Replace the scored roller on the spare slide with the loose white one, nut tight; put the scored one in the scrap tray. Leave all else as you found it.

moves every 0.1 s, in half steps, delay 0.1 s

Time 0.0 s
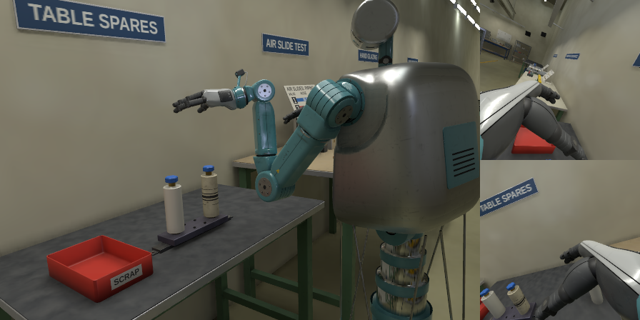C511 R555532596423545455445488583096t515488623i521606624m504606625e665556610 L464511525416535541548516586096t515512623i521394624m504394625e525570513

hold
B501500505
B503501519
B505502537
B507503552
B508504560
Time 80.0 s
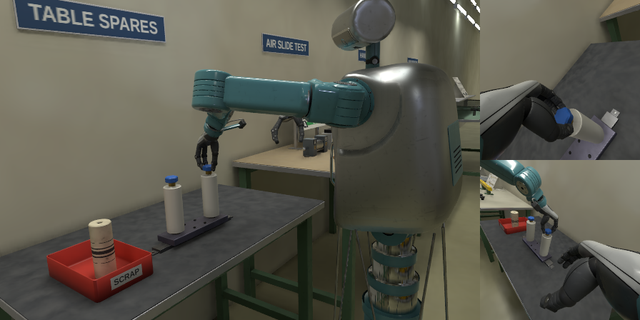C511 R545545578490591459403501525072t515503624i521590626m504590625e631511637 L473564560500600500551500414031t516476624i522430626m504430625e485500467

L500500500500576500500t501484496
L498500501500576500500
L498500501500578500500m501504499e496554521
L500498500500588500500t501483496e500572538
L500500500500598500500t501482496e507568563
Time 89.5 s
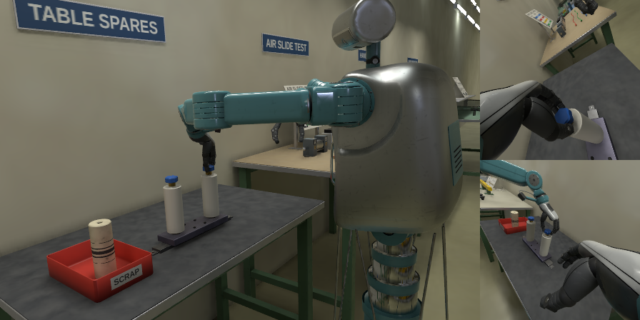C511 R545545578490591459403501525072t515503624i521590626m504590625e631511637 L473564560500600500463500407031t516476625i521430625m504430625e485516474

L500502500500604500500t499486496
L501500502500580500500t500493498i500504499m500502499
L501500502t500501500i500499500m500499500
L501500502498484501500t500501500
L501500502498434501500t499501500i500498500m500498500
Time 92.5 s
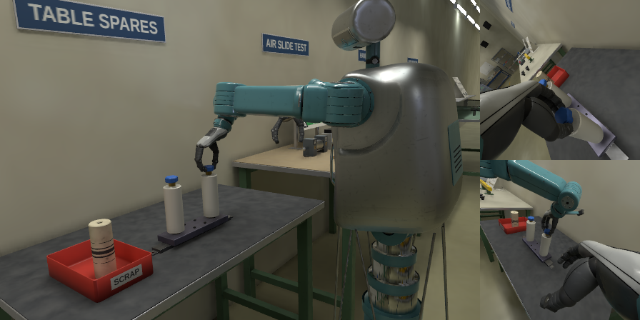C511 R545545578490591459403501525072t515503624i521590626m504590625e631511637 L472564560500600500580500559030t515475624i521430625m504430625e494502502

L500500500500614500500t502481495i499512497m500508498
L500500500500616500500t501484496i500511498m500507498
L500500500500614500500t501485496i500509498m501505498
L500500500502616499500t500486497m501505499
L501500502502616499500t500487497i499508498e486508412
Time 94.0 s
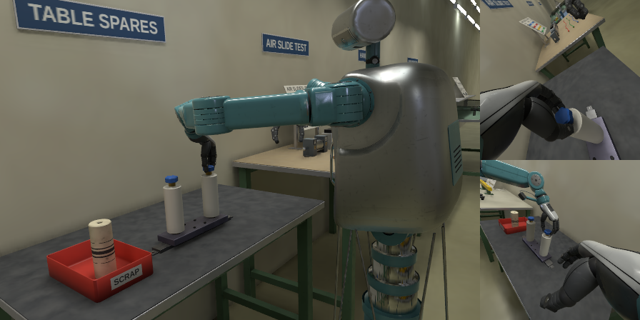C511 R545545578490591459403501525072t515503624i521590626m504590625e631511637 L472564560500600500454500411031t516476625i521430625m504430626e485516477

L500502500500594500500t499492498i500505499m500503499
L503500500500556500500t499498500i500501500m500501500
L503500500498506501500t499501500i500499500m500499500
L502500499497452502500t500501500i500498500m500498500
L500502500498416501500t500501500i500497500m500497500e474498396
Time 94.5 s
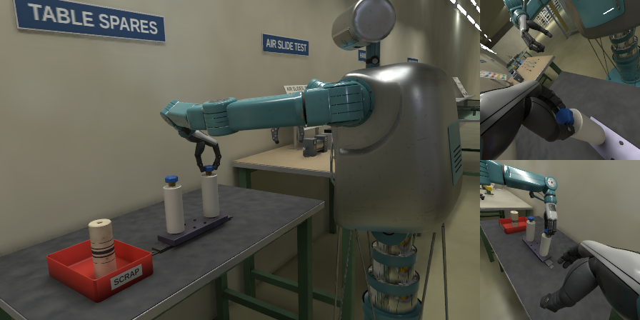C511 R545545578490591459403501525072t515503624i521590626m504590625e631511637 L472564560500600501420501440034t516479625i521429626m504430626e487517486

L502500499500402500500t500501500i500497500m500497500
L502500499500402500500t500506500i500494500m500493500
L501500502500406500500t500505500i500496500
L501498502502414499500m500496500
L501498502502418499500t499501500
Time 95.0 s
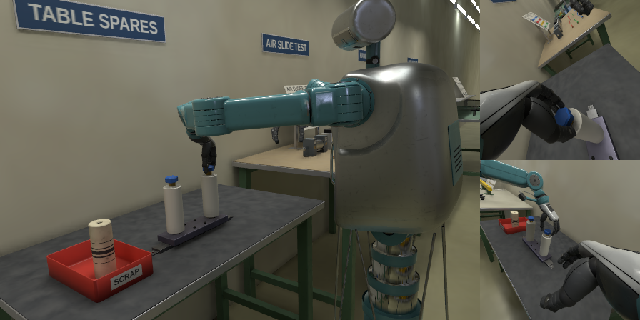C511 R545545578490591459403501525072t515503624i521590626m504590625e631511637 L473564560499600499492499400046t516484625i521423626m504423626e485512466

L500500500502416499500
L500500500502414499500
L500500503502408499500
L500500503500398500500
L498498504500388500500e506494575
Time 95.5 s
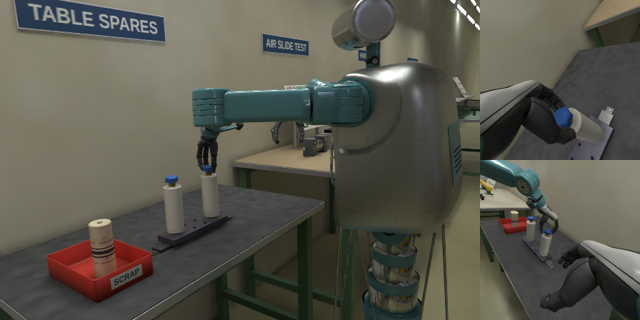C511 R545545578490591459403501525072t515503624i521590626m504590625e631511637 L473564560501600500565499424047t515484625i521423626m504422626e485509470

L497498502500384500500
L497500500498384501500
L500500500498384501500e528504603
L500500500498384501500t500495500i500505500m500505500e536496604
L502502499497386500500t500489500i500511500m500510500e544478600
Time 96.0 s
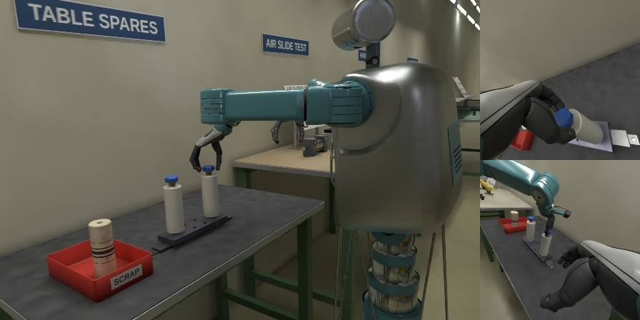C511 R545545578490591459403501525072t515503624i521590626m504590625e631511637 L472564561500600501598500518047t515484625i521423626m504422626e490509494

L502502499497400500500t500487500i500513500m500513500e547470591
L500498500500440500500t500489500i500507500m500508500
L503498500500478500500t501496499i500505499m500502499
Lt503478493i499516495m500508496
Lt505462485i498526490m501513494
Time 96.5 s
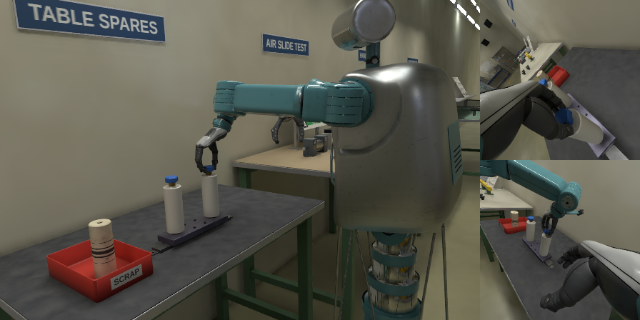C511 R545545578490591459403501525072t515503624i521590626m504590625e631511637 L472564560500600500572500569032t514477625i522430627m504430626e496506506

L501498502500502500500t506455478i498532486m501516493
L500498500500532500500t506455478m501516493
L500498500500574500500i499532486e471476444
L501498502500600500500
L501498502500608500500t506457480i498531487
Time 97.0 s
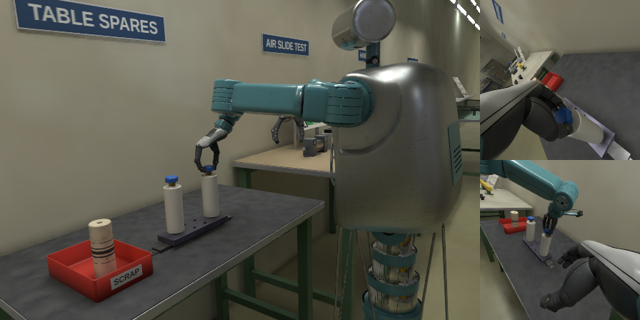C511 R545545578490591459403501525072t515503624i521590626m504590625e631511637 L472564560499600500592501540029t515475624i521431626m504431625e491502497

L502498499500608500500t505459481i500530487m501515494e468486405
L502498499500606500500t505460482i499529488m501514494
L500498500499606498500t505461483i499528489m501514495e482498412
L502498499499608498500t502461483i503530489m501513495
L502498499502602499500
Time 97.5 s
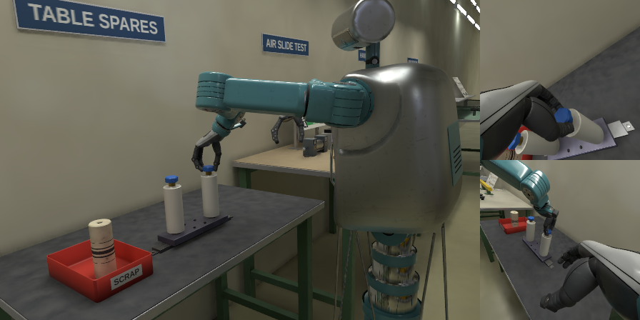C511 R545545578490591459403501525072t515503624i521590626m504590625e631511637 L473565560500600499584500446029t517475624i518431626m503432625e485501473

L502498499502592499500e497500451
L500498497502584499500
L499498498502576499500t500461483i504530488
L499498498500570500500
L500498500500566500500
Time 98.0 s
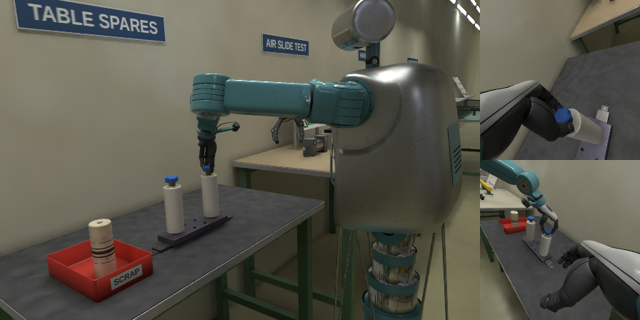C511 R545545578490591459403501525072t515503624i521590626m504590625e631511637 L473565560500600500521500402029t518475624i514431625m502432625e485504466

L499498498500566500500t498461483i506531488
L499498498502568499500e500528526
L500496500502560499500t495461483
L500496500500536500500t493461482i506532487
L500496500500514500500
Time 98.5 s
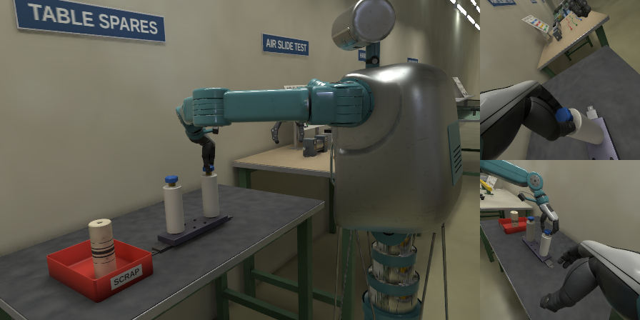C511 R545545578490591459403501525072t515503624i521590626m504590625e631511637 L473565560500600500467500406028t522475624i514431625m502433625e485510471

Lt490461482
hold
Lt489460481i505533486
hold
Lt487460481
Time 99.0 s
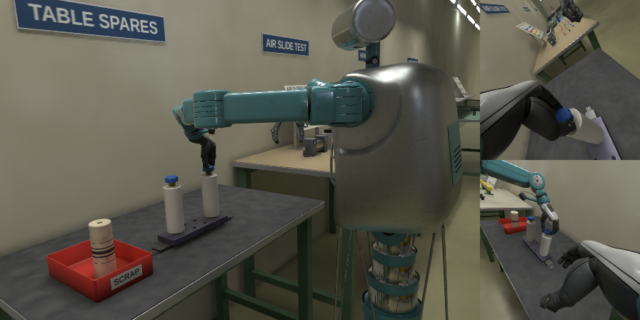C511 R545545578490591459403501525072t515503624i521590626m504590625e631511637 L473565560500600500465500406027t521475624i523433625m502433625e485511471

L498494501i498525490m502513495
Lt488462482i496520492
Lt488463483i495518493
hold
Lt489464484
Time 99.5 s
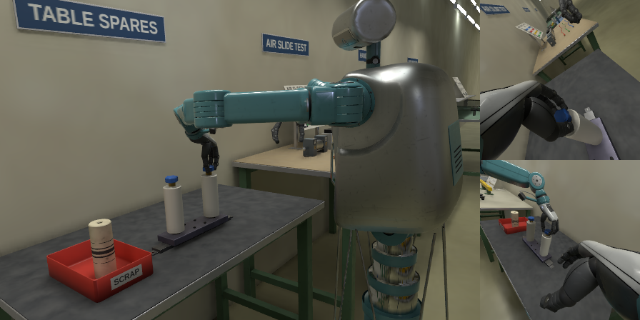C511 R545545578490591459403501525072t515503624i521590626m504590625e631511637 L474565559501600500465500406026t517474624i524436625m502431625e485511471

L498502501500500500500
hold
hold
Lt492465485m503517494
hold
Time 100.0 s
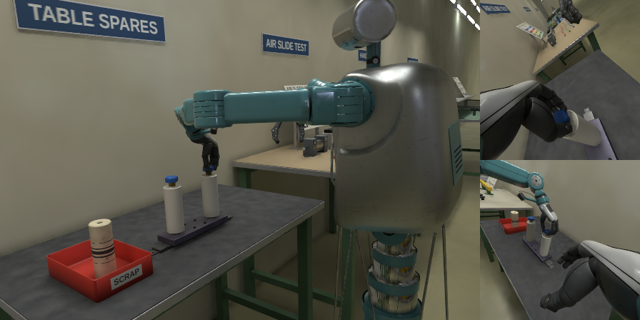C511 R545545578490591459403501525072t515503624i521590626m504590625e631511637 L474565559501600500466500406026t514474624i523437624m503430625e485511470

Lt496471489i498514495m502514495
L491496505t497489497i499505499m500505499
L488494507500500503500t500501500i500499500m499500500
L488494507i500499500m499499500
L489494506501496502500t498500500i500498500m499498500
